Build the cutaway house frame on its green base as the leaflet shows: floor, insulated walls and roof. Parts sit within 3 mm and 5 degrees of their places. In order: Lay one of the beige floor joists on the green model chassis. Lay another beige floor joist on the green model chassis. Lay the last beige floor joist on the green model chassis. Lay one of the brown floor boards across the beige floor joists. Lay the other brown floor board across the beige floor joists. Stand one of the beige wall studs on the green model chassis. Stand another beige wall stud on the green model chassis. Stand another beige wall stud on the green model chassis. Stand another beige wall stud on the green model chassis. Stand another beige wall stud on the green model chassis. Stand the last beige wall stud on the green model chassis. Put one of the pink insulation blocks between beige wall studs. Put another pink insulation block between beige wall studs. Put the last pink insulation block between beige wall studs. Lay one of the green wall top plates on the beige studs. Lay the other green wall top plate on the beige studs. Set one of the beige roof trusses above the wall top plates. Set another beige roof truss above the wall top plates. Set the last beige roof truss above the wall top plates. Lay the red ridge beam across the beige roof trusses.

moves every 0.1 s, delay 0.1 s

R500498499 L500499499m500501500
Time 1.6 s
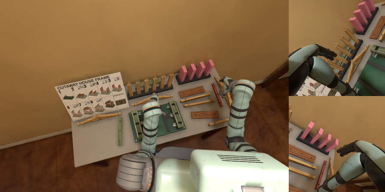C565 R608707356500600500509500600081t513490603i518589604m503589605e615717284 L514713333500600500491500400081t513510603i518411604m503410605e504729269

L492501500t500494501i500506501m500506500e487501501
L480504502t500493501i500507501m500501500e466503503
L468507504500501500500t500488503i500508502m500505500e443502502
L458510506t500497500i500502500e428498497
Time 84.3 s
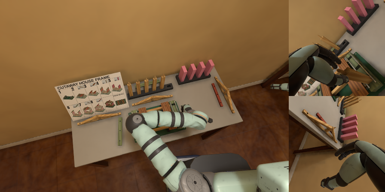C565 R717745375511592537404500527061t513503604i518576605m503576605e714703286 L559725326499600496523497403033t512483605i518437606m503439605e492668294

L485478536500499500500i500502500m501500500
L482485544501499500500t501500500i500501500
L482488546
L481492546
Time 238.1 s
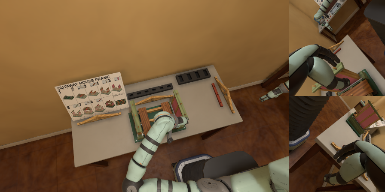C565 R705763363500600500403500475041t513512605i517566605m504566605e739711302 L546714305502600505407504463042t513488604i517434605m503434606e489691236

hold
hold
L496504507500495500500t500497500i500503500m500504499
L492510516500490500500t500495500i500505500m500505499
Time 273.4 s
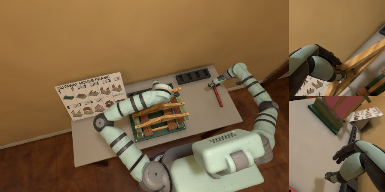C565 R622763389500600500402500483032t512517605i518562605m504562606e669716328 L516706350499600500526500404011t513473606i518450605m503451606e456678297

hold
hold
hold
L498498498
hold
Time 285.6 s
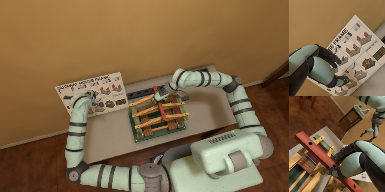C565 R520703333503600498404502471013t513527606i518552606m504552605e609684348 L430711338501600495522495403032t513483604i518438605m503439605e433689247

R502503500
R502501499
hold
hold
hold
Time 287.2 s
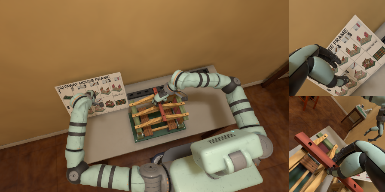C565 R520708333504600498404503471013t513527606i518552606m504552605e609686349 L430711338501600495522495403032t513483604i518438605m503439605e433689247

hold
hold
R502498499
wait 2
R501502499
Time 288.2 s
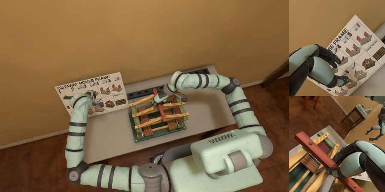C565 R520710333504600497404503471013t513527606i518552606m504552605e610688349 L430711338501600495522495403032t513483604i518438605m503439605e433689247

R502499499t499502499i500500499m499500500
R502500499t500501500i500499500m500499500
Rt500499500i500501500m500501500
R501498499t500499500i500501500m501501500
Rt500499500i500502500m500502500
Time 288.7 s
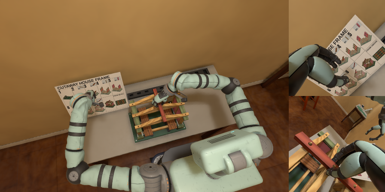C565 R520710333504600497404503471016t513525606i518554606m504553606e610688349 L430711338501600495522495403032t513483604i518438605m503439605e433689247

R501496499t500498500i500503500m500503500
R502485499t500492499i500507500m500508500
R505475500t500488499i500512500m500513500
R519475500t500485499i500515500m499515500
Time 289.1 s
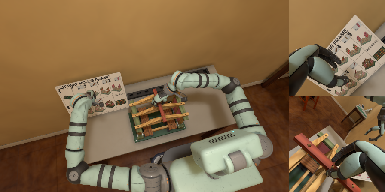C565 R521706333504600498404503471026t513520606i518558606m504559606e610684349 L430711338501600495522495403032t513483604i518438605m503439605e433689247

R536479500t500484499i500517499m499517500
R546483500i500511499
R550485501m500505499
R550488501
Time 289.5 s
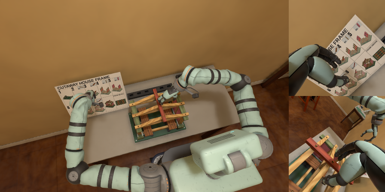C565 R533698333503600498404502471058t513505605i518575605m504576606e621681349 L430711338501600495522495403032t513483604i518438605m503439605e433689247

R550491500
R550491500
R548491500
R537498500e531503489
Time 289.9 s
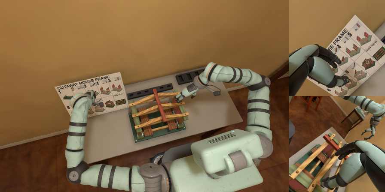C565 R555694334503600498404502471061t513502604i518577605m504576605e642679346 L430711338501600495522495403032t513483604i518438605m503439605e433689247

R525505500e518508493
R513505500
hold
hold
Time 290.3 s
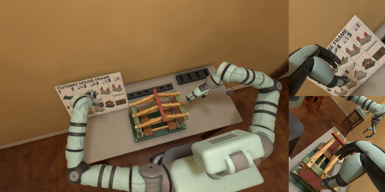C565 R567695335503600498404502471061t513502604i518577605m504576605e653681343 L430711338501600495522495403032t513483604i518438605m503439605e433689247

hold
hold
hold
hold
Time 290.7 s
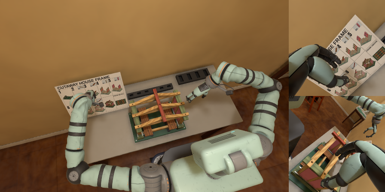C565 R566695335504600498404503471061t513502604i518577605m504576605e653681343 L430711338501600495522495403032t513483604i518438605m503439605e433689247

hold
hold
hold
hold
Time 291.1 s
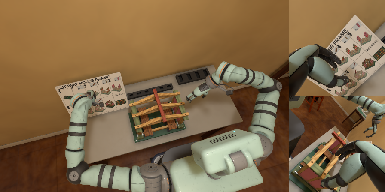C565 R566695335504600498404503471061t513502604i518577605m504576605e653681343 L430711338501600495522495403032t513483604i518438605m503439605e433689247

hold
hold
hold
hold
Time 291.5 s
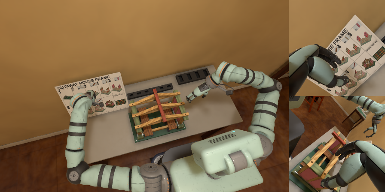C565 R566695335504600498404503471061t513502604i518577605m504576605e653681343 L430711338501600495522495403032t513483604i518438605m503439605e433689247

done
